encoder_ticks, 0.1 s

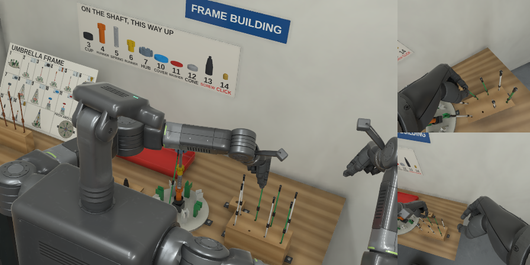R joints 63 69 -19 90 90 -87 29, 489 -412 440, 4 50 -87, 100 -8 0, 5, tips 15 33 124, 16 61 126, 7 44 74, -10 41 66, -21 39 60. L joints 88 -10 -88 63 51 -73 83, 557 -188 241, -1 -19 -98, -100 -3 2, 0, tips 15 -39 124, 17 -52 126, 7 -43 71, -10 -41 64, -21 -39 58. Torso joints 277. Base. Camera -572 -457 1247, 74 32 -59, 44 -90 6
2762,2829,1828,3068,3070,1059,2377,5,15,33,124,16,61,126,7,44,74,-10,41,66,-21,39,60,3053,1934,1052,2762,2629,1219,2994,0,15,-39,124,17,-52,126,7,-43,71,-10,-41,64,-21,-39,58,277,0,0,2048

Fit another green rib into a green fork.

2777,2817,1821,3044,3063,1052,2360,7,15,31,125,15,62,126,7,44,73,-10,41,66,-21,39,60,3062,1933,1061,2760,2636,1211,2987,0,16,-49,121,18,-43,122,7,-43,68,-10,-41,61,-20,-39,55,277,0,0,2048
